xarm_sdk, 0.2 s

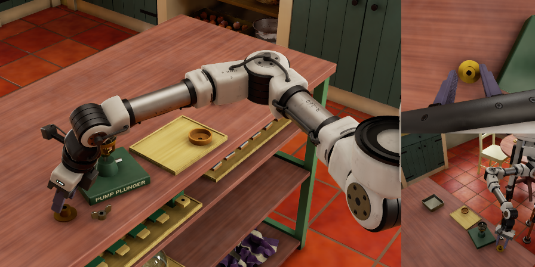R 860 -56 44, 38 -4 -92, -9 -100 0, 39. Camera 337 789 851, 22 -80 -56, -96 -27 1
arm.set_servo_cartesian([860.1, -55.6, 43.7, 180.0, -22.7, -5.3])
arm.set_gripper_position(303)

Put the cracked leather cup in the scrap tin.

arm.set_servo_cartesian([859.3, -58.9, 90.6, 179.6, -24.1, -7.1])
arm.set_gripper_position(596)
